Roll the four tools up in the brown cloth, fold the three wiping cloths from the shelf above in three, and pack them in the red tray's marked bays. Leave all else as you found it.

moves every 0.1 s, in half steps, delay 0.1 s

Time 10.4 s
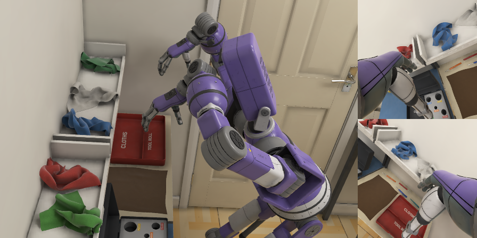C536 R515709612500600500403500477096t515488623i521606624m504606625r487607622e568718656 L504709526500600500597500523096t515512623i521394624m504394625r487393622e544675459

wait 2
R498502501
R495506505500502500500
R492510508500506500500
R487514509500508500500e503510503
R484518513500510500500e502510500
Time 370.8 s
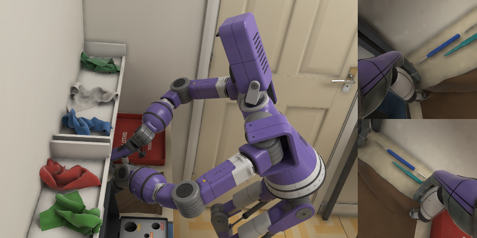C536 R461821584500600500400500498025t515527624i521567625m504566625r488566622e526752646 L452821533500600500600500502025t515474625i521433626m504433625r488433621e530751483

R483500502 L494500500
R488500499
R492498500e495494497 L496500499
R496500501e496494499
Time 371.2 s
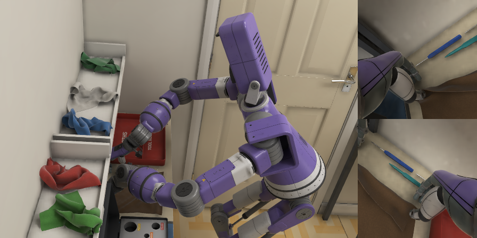C536 R458821584500600500400500498024t515527625i521566625m504566625r488566622e526752644 L451821533500600500600500502025t515473624i521433626m504433626r488433621e529751484

R498500501
hold
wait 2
R498490500500502502500 L500492502499500504500
R496480499499502506500 L499482504499500506500
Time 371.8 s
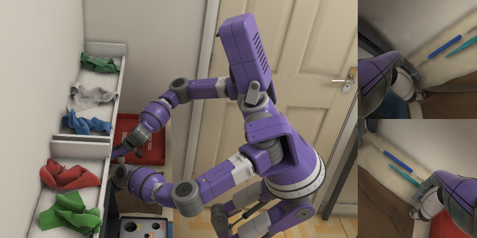C536 R458821584500600500400500498024t515527625i521566625m504566625r488566622e525751644 L450821533500600500600500502025t515473624i521433626m504433626r488433621e529751484

R488468497500500508500 L499470504498500508500
R480464497499500510500 L499466506499500510500
R473466493499500510500 L498468508498500514500
R469474490500500508500 L498474510500500515500
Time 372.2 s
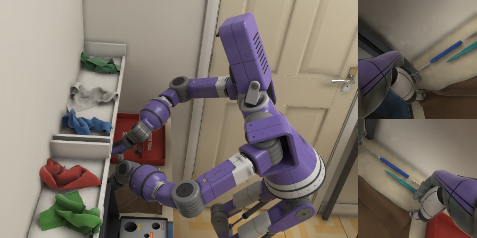C536 R455816584494600500400494498024t515527625i521566625m504566625r488566622e525750645 L450816534494600499600506502025t515473624i521433626m504433626r488433621e530750482

R471480491499500506500 L498480510499500510500e499494496
R479486495499500504500 L499488506500500506500e496492499
R490494498 L499494504e498496500
R496498499 L500496502500500502500
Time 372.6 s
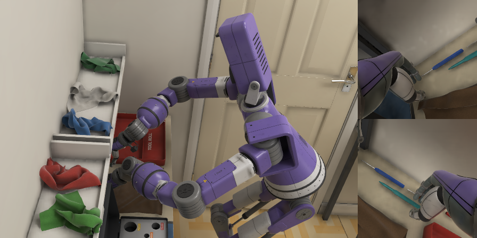C536 R450811583490600499401490498024t515527625i521566625m504566625r488566622e523748643 L449811535487599499599513502025t515473624i521433626m504433626r488433621e530749481

L500500500
hold
Rt500501500m500499500 L498500500t500498500i500502500m500501500r500502500
R494502507 L494502507m500502500
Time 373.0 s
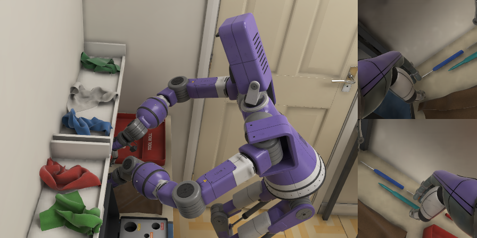C536 R449811582490599499401490498024t515527625i521566625m504566625r488566622e523748642 L449811535486599499599514502025t515473624i521433626m504433626r488433621e530749481

R486504513 L488504515500502498500
R478506523500498500500e498492501 L479506526
R472506528500496500500 L473506534500502498500
R464506534500496500500 L469508542501504496500
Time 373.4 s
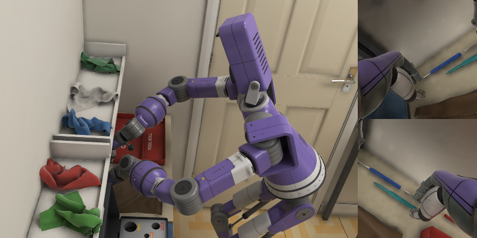C536 R446812586490599499401490497022t515528625i521566625m504565625r488566622e523748643 L446812539487599499599513501021t515471625i521435626m504435626r488434621e528750484

R461508538500496498500 L466510545501504496500
R460508537500496498500 L464508544501504496500
R461508538500496500500 L464510544
R462512536500496498500 L462512542501504496500
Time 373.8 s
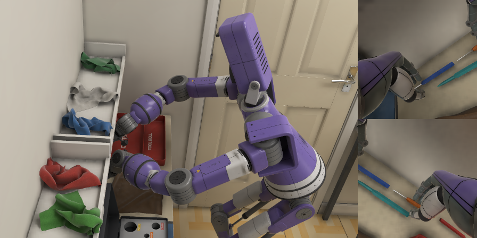C536 R438814593491600499401491495022t515528625i521566625m504565625r488566622e523747642 L439814548490600500600510498021t516471625i521435626m504435626r488434621e523750496

R464518534501496496500 L465516541500504494500
R471524524501496496500 L472520530500504494500
R484526514501496496500 L482524520
R492524506 L492524508500502498500
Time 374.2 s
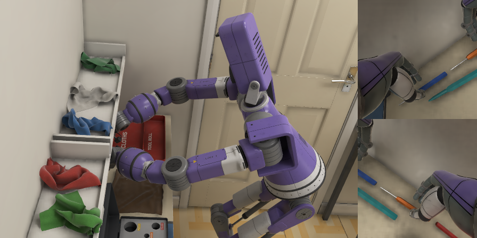C536 R432818599494600500401494492022t515528625i521566625m504565625r488566622e521747638 L433818555494600500600506496021t516471625i521435626m504435626r488434621e520750511

R497520503 L497520503
R500512500 L500512500
hold
hold
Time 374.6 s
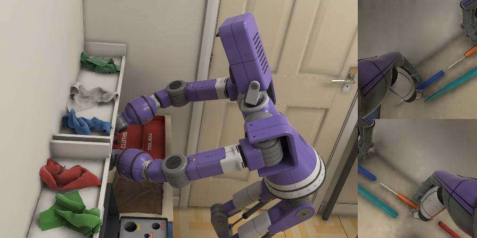C536 R432821600494600500401494491022t515528625i521566625m504565625r488566622e521749635 L433821556495600501600505495021t516471625i521435626m504435626r488434621e521752516

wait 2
R500504500 L500502500
R500506500 L500506500
R500508500 L500508500
R500506502 L498506500
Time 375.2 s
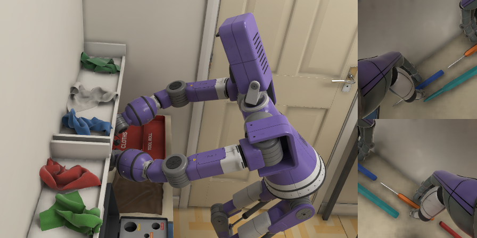C536 R432822599494600500401494491022t515528625i521566625m504565625r488566622e521750635 L433822556495600501600505495021t516471625i521435626m504435626r488434621e521752516

R500506500 L498504500
hold
R500504500
Lt499501500
hold
L500502500
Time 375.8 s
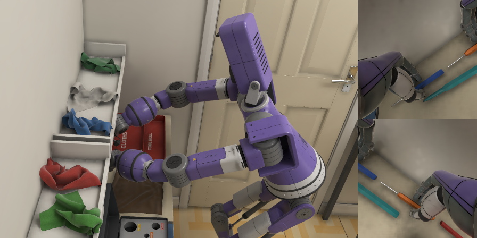C536 R432822600494600500401494491022t515528625i521566625m504565625r488566622e521750635 L432822556495600501600505495021t515471624i521435626m504435626r488434621e521753517

Rt500500499
hold
Rt500503500i500497500m500497500r500496499 Lt500498500i500504500m500504500r500502500
Rt500504500i500495500m500495500r500494499 Lt500496500i500507500m500506500r500504500
Ri500495500m500495500
R498502500t500505500i500494500m500495500r500495500 Lt500495500i500507499m500506499r500504500
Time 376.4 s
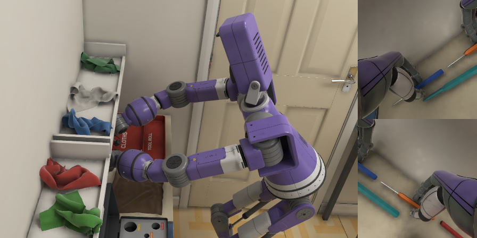C536 R432822600495600500401495491017t515530624i521562626m504562625r488562621e521750635 L433822556495600501600505495015t515469624i521440626m504439626r488437621e521753517

Rt500504500i500494500m500495500r500496500 Lt500495500i500507499m500506499r500504500
Rt500504500i500494500m500495500r500496500 Lt500499500i500503500m500505500r500504500
Rt500505500m500495500r500496500 Lt500500499i500500499m500505500r500504500
Rt500502499i500498499m500499499r500494500 Lt500494499i500503499m500500499r500507500
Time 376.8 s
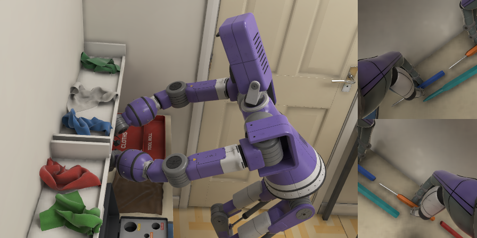C536 R431822599494600500401494491010t515532625i521557626m504557626r488557621e521750634 L433822556495600501600505495009t515468625i521443626m504444626r488442621e521753517

Rt501508498i500496498m500499499 L500502500t501489497i499506498m500500499r500507500
R500502502t501512496i499494497m500498498r500496500 Lt501484495i499508497m500501498
Rt501515495i499492497m500497498r500499499 Lt501485495i499508497m500503498r500501499
Rr500498499 Li500509497r500502499
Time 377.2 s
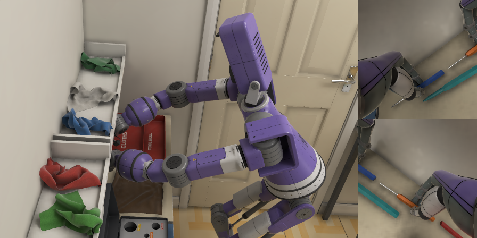C536 R431822600494600500401494491008t515533624i521556625m504556625r487553622e521750634 L433822556495600501600505495007t515466624i521444626m504444625r488447622e521753517

R500502500m500497499
Rt501513496i500491497r500499499 L500500500t501487496r500501499
Rr501498499 Lr500502499
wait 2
Rr500499500
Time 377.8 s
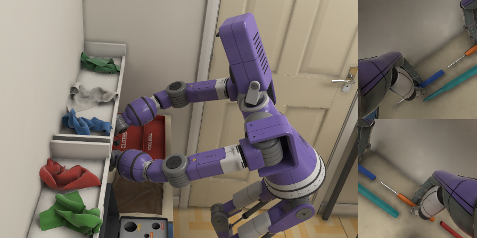C536 R431822600494600500401494491007t515534624i522556626m504556625r488553621e521750634 L433822556495600501600505495007t515466624i522444626m504444624r487447621e521753517

L500502500
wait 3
L500492500
R500500500 L502480500
R500496500 L508464502
R500494500 L518460503498500500500
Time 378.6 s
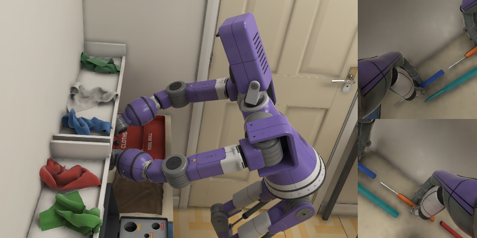C536 R431822600494600500401494491007t515534624i522556626m504556625r488553622e521750635 L433820556495600501600505495002t515463623i521446625m504445624r487448621e521752516

R500490500 L538472506t501493498m500501500
R501488502 L554486508
R501490502 L554496506500500498500t500502502i500501501m500501502r500500501
L530500504t500502502m500502502
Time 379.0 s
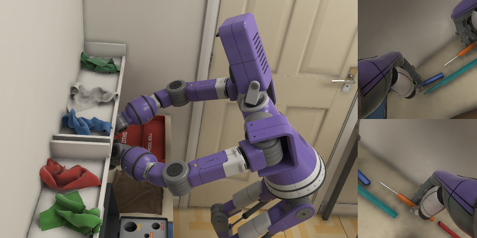C536 R432820600494600500401494491007t515534624i522556626m504556625r488553622e521749636 L441814557495600500600505495000t515458622i521448624m504447624r487449621e521751506

Rt500513496r500498499 Lt500500502
Lt500497501m500502500
L500500500t501497499i499503499
Lt501491497i499506498m500503499
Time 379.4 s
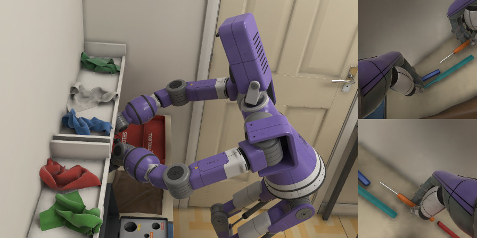C536 R432820600494600500401494491007t515534624i522556625m504556625r487553621e521749636 L443815557496600500600504495000t515459625i521448626m504449625r487449622e522752503

Lt502488495i499508497m500504498
R500498500 L502500499t501492497i500505498m500502499
R502492499 L509498496t501500499i500498499m500495500r500494501
R504484493 L517496492t501512501i500488501m500489501r500489500
R511482482 L526494486t501518501i501483500m500485501r500484500
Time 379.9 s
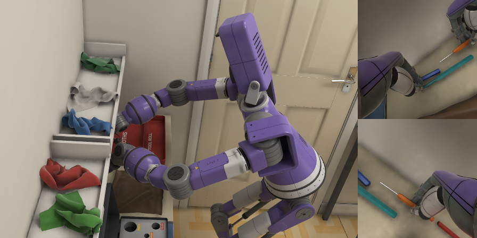C536 R432819600494600500401494491007t515534624i522556625m504556625r487553621e521749637 L444814557496600500600504495000t514458624i521448625m504449625r487448622e522752502

R515484473500500498500 L534494482i500485500m500487500r500490499
R520490464 L540492479500500498500m500490500r500491500
R521496458 L543492478
R524500456499500498500 L543490476
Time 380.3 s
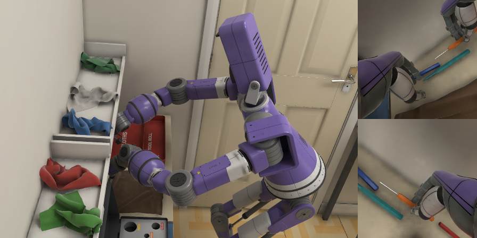C536 R435816595495600500401495491007t515534624i522556625m504556625r487552621e521748638 L451813554496600500600504495027t515475625i521432625m504434625r487433621e525752495

R523500458 L545492476501500496500
R525500457 L545490476e515488458
R527500459 L543490476e516490461
R534500463500500498500 L543490476499500498500e518492461
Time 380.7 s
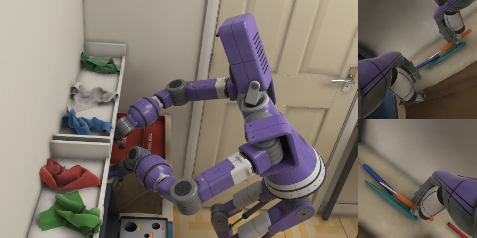C536 R439816586496600499400496491007t515534624i522556625m504556625r487552621e521749636 L460811549497600501600503495030t516476625i521431625m504431625r487430622e528751485

R538500471 L545492476
R543500478e503498513 L545490478
R544500480 L545490478500500498500
R544500482500498498500 L543490476
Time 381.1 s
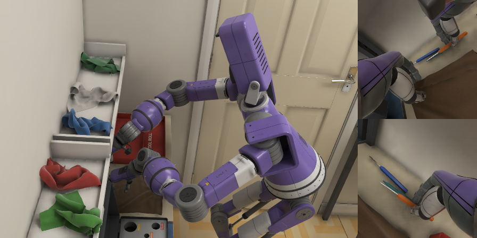C536 R447816579497600499400497491007t515534624i522556625m504556625r487552621e522749637 L469809544498600500600502495030t516476625i521431625m504431625r487430622e533750477

R546502483 L543492476
R546500483500500498500 L543492476499500496500
R546500483 L545492476
R546500483500500498500 L543490476
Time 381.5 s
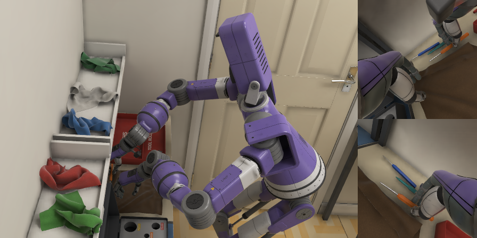C536 R456816576497600500400497491007t515534624i522556625m504556625r487552621e523750640 L478807539499600500600501495030t516476625i521431625m504431625r487430622e538749470

R546500481 L542488474
R546500481500500498500e501502502 L537486468500502500500e530480464
R546500481e501500502 L536488464
R544500482500500498500 L534488463
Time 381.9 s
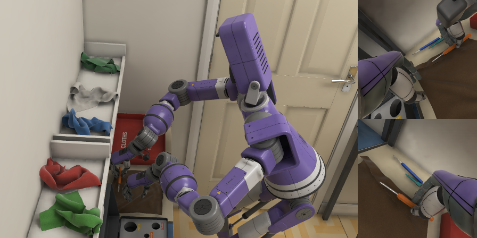C536 R466816572498600500400498491007t515534624i522556625m504556625r487552621e524752641 L486804533499600500600501495030t516476625i521431625m504431625r487430622e543747463

R546502483 L536488466
R546500481500500498500 L536486466500502498500
R546500481 L536486466
R546500481499500498500 L534486463
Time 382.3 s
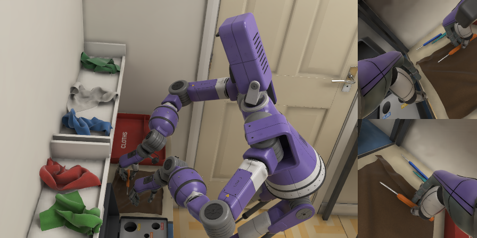C536 R475816568499600500400499491007t515534624i522556625m504556625r487552621e525753641 L494802526500600500600500494030t516476625i521431625m504431625r487430622e551743456

R543504484e501506496 L533488467
R535512486500500498500 L530490471
R523518491 L524492477
R514520495 L518492480
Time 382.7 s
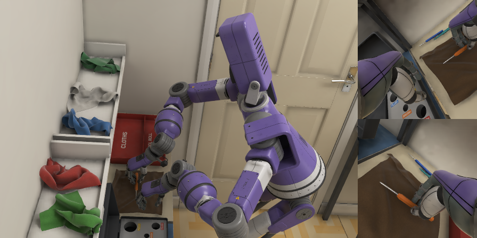C536 R483817565500600500400499491007t515534624i522556625m504556625r487552621e525755640 L500799519500600500600500494030t516476625i521431625m504431625r487430622e559740450

R508516500 L512494486
R502508500
hold
hold
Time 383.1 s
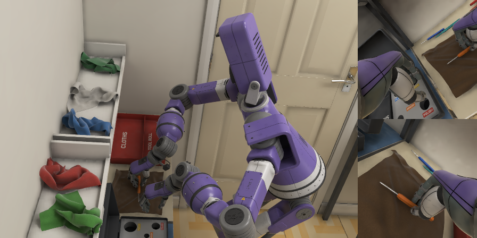C536 R486820564500600500400500491007t515534624i522556625m504556625r487552621e526757640 L503798516500600500600500494030t516476625i521431625m504431625r487430622e563738448

hold
R500502500
R498504500
R498506500
hold
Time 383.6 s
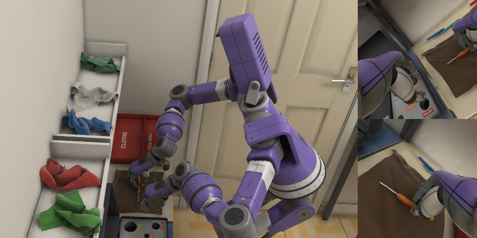C536 R485821564500600500400500491007t515534624i522556625m504556625r487552621e526757640 L503798516500600500600500494030t516476625i521431625m504431625r487430622e563738448

R500502500
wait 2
Rt500507498i499496498m500498499
Rt499500500i500499500m500499500r500500501
Rt500499500i500501500m500501500r500501500
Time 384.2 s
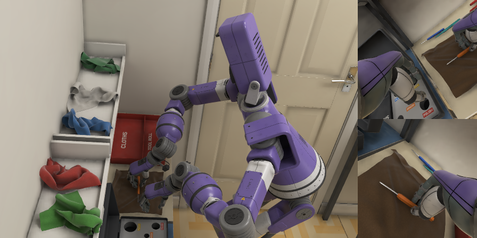C536 R485821564500600500400500491007t515534624i521556625m504556625r487552621e526757639 L503798516500600500600500494030t516476625i521431625m504431625r487430622e563738448

Rt500499500i500502500m500502500r500502500
Rt500498500i500503500m500503500r500503500
Rt500497500i500503500m500504500r500504500
Rt500496500i500507500m500507500r500509500
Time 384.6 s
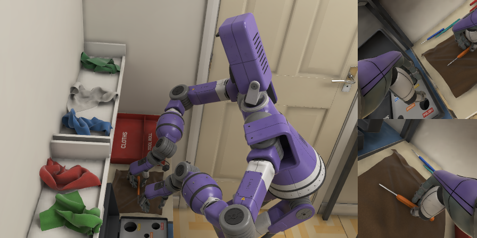C536 R485821564500600500400500491011t514532624i521558625m504558625r487554621e526757639 L503798516500600500600500494030t516476625i521431625m504431625r487430622e563738448

Rt501498500r500509500
Rr500508500
hold
hold
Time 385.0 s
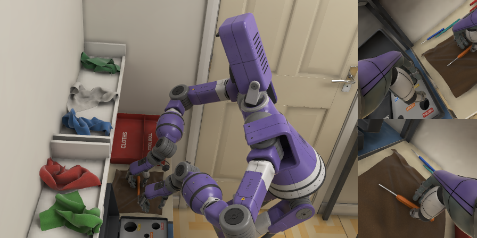C536 R485821564500600500400500491020t515529624i521565625m504564625r487563621e526757639 L503798516500600500600500494030t516476625i521431625m504431625r487430622e563738448

hold
hold
hold
R500488500
R498476501
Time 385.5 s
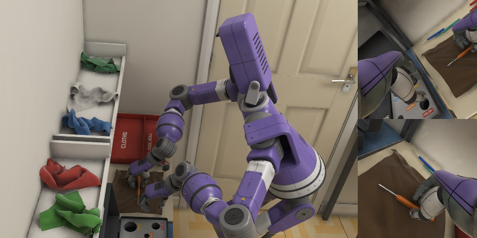C536 R485821564500600500400500491021t515529624i521565625m504565625r487565621e526757639 L503798516500600500600500494030t516476625i521431625m504431625r487430622e563738448

R484468506
R468472512
R448482518e490476506
R436492523500502500500e491480502
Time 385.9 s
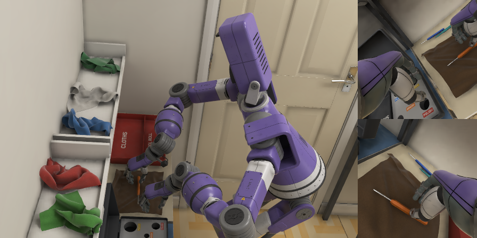C536 R482816566500600500400500491021t515529624i521565625m504565625r487565621e525755641 L503798516500600500600500494030t516476625i521431625m504431625r487430622e563738448

R428498525e492484498
R428498523e493488494
R428498523500502500500e492488492
R430498525e491490487
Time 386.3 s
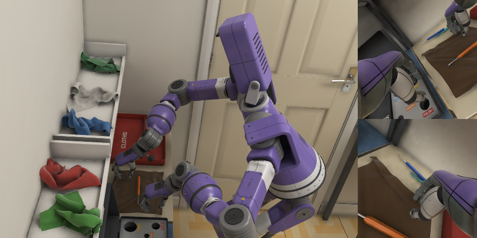C536 R468815570500600500400500492021t515529624i521565625m504565625r487565621e524751640 L503798516500600500600500494030t516476625i521431625m504431625r487430622e563738448

R428500525500502502500e491490485
R428498525500502502500
R428500525
R432502524
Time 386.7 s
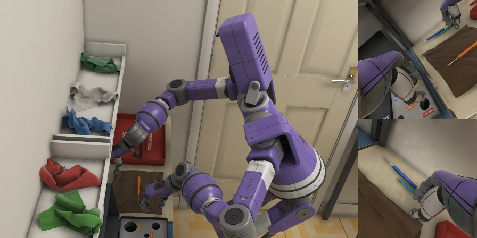C536 R454815576500600500400500493021t515529624i521565625m504565625r487565621e522749637 L503798516500600500600500494030t516476625i521431625m504431625r487430622e563738448

R446514519500502502500
R461526515
R480532507
R493528502
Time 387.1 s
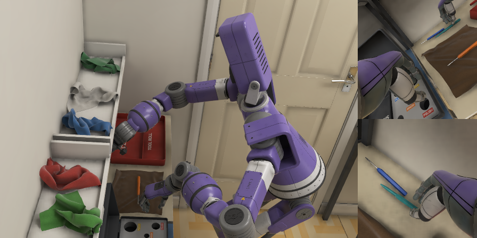C536 R442817580500600500400500494021t515529624i521565625m504565625r487565621e520749631 L503798516500600500600500494030t516476625i521431625m504431625r487430622e563738448

hold
R500506500
hold
hold
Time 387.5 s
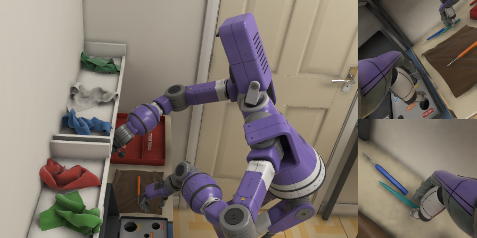C536 R441821580500600500400500494021t515529624i521565625m504565625r487565621e521751629 L503798516500600500600500494030t516476625i521431625m504431625r487430622e563738448

hold
R500502500
R500506500
R500508500
R500508500
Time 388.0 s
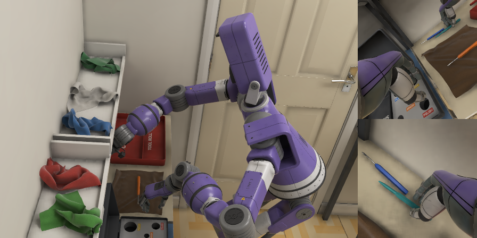C536 R441822580500600500400500494021t515529624i521565625m504565625r487565621e521752629 L503798516500600500600500494030t516476625i521431625m504431625r487430622e563738448

R500506500
R500506498
hold
hold
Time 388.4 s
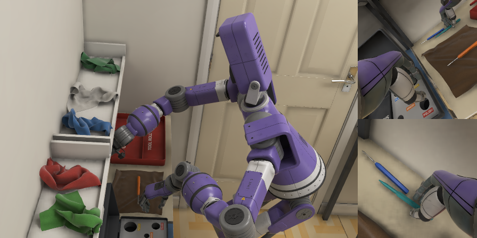C536 R441823580500600500400500494021t515529624i521565625m504565625r487565621e521752629 L503798516500600500600500494030t516476625i521431625m504431625r487430622e563738448

R502504500
hold
hold
Rt500503500i500497500m500497500r500498500
R500504500t500505500i500495500m500495500r500496500
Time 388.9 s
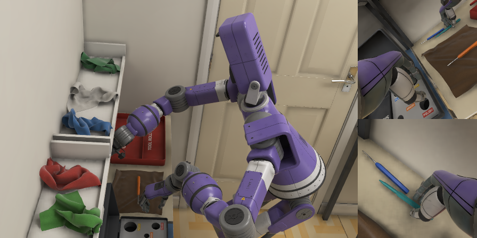C536 R441823580500600500400500494021t515529624i521565625m504565625r487565621e521752629 L503798516500600500600500494030t516476625i521431625m504431625r487430622e563738448

Ri500495500
Rt500506500i500494500m500495500r500496500
Rt501506500i500494500m500495500r500496500
R500502500t501506500i500494500m500495500r500496500
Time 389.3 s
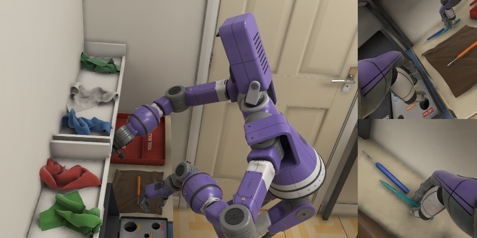C536 R441822580500600500400500494013t514532625i521560626m504559625r487561621e521752629 L503798516500600500600500494030t516476625i521431625m504431625r487430622e563738448

Rt501503499i500499499m500495500r500496500
Rt501506498i499497498m501499499r500493500
Rt501511497i499495498m501499499r500493500
Rt501515496i499492498m501498498r500495500
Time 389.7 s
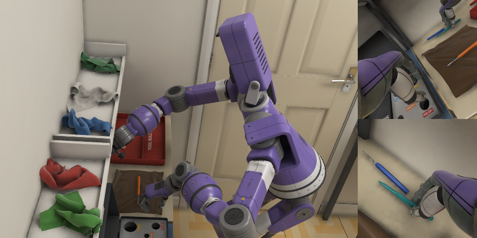C536 R441822580500600500400500494010t515532625i521557625m504556626r487556621e521752629 L503798516500600500600500494030t516476625i521431625m504431625r487430622e563738448

Rt501515495m500497498r500498499
Rr501497499
hold
Rt501514496
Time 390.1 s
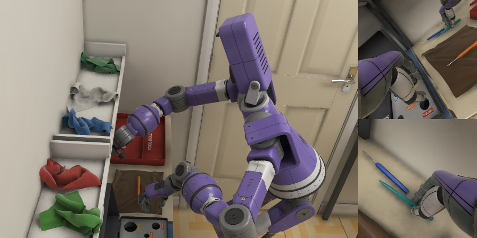C536 R441822580500600500400500494008t515534625i521557626m504556625r487553622e521752629 L503798516500600500600500494030t516476625i521431625m504431625r487430622e563738448

R500504500
hold
hold
R500502500
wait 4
R500492500
R504484499
